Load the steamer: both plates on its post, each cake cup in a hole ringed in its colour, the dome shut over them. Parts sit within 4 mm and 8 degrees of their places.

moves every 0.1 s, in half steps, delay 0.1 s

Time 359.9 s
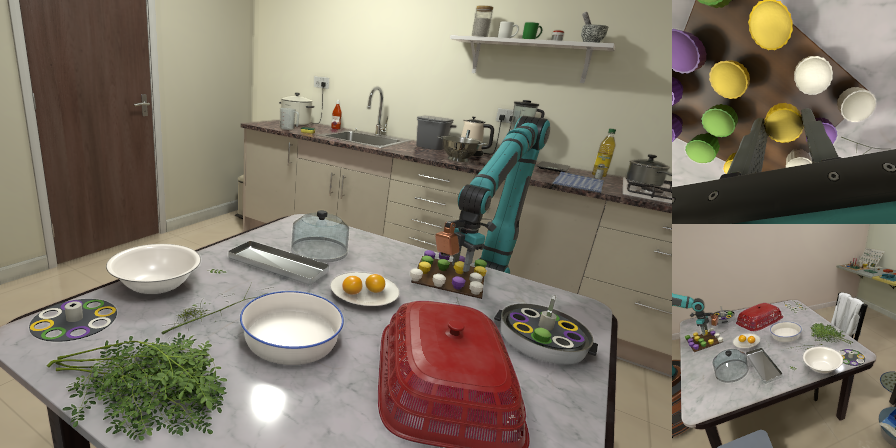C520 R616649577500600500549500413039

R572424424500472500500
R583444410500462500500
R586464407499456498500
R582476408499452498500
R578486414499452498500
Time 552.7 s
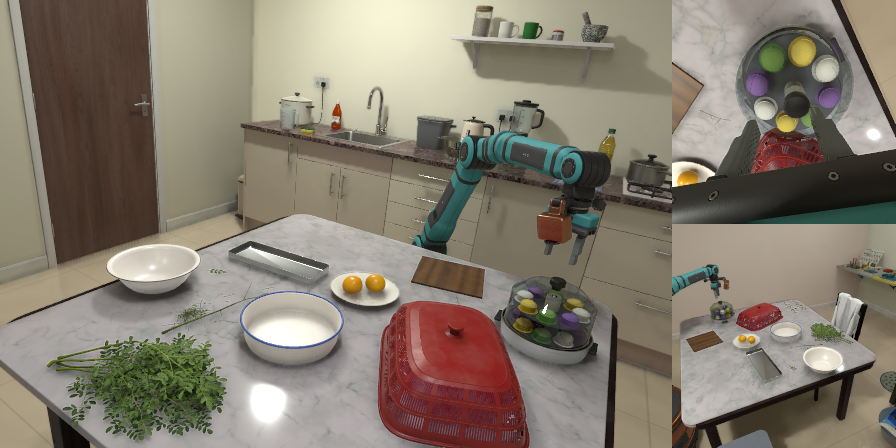C520 R651605506500600500556500417056

R492454567
R494470545
R497484526
hold
R500496506
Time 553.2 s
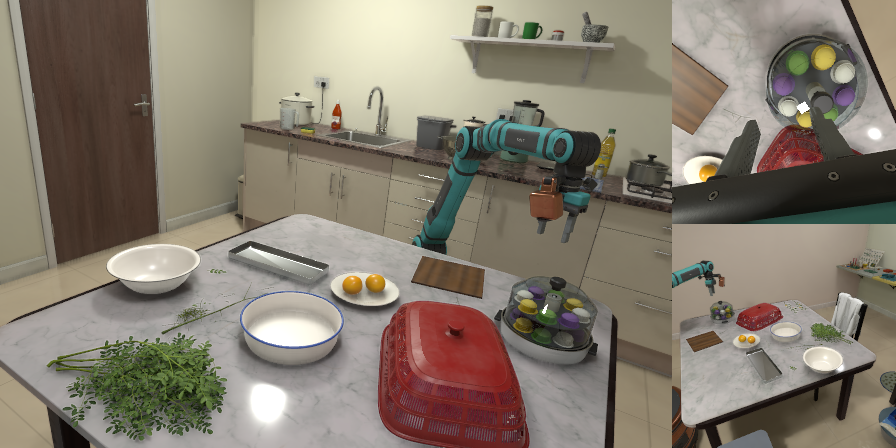C520 R650597517500600500556500417056

hold
hold
hold
hold
hold
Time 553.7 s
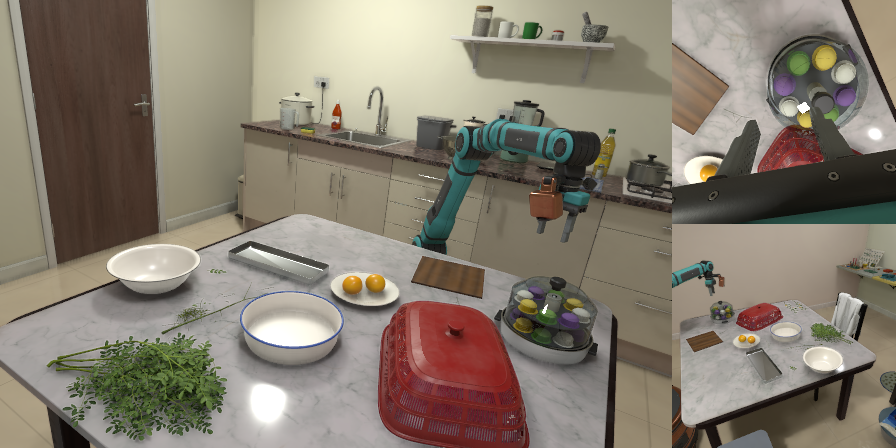C520 R650597517500600500556500417056

hold
hold
hold
hold
hold
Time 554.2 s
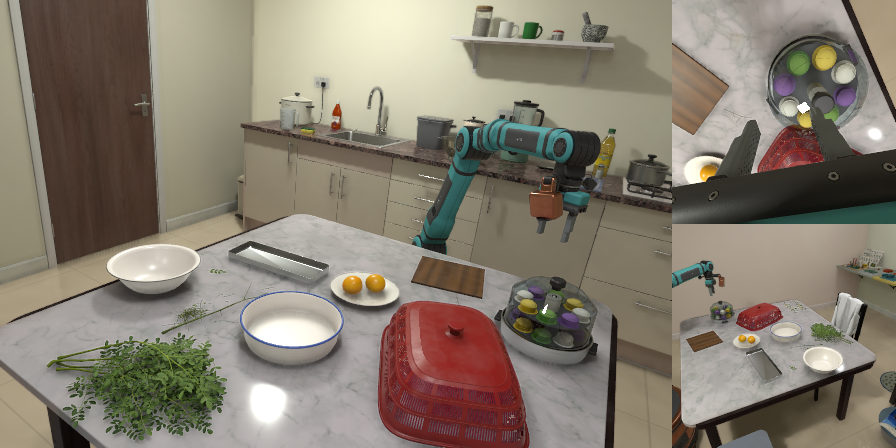C520 R650597517500600500556500417056

done
